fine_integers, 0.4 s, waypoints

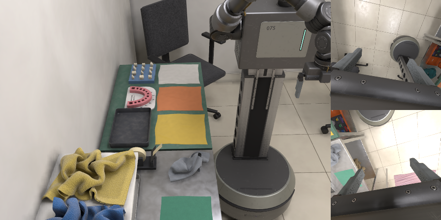R 456 45 400, 0 0 -100, 0 100 0, 110. L 341 449 426, 0 0 -100, 0 -100 0, 110. Base. Camera 1406 -399 1096, -77 -8 -63, -6 100 -5
45616,4504,40003,1,-31389,6,11000,34075,44893,42577,31410,1,-48,11000,0,0,0

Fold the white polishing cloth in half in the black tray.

45427,4508,40081,1,-31417,3,11000,33887,44930,42668,31412,0,-2,11000,-77,0,-390
